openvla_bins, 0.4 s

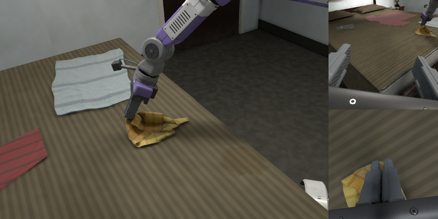R -106 11 1017, -40 78 48, -11 -56 82, 7. L 632 78 403, -96 0 27, 26 -34 91, 94. Camera 637, -9 -82 -56

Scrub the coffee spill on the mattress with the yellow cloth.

119 147 147 129 134 135 20 128 128 128 128 128 128 255
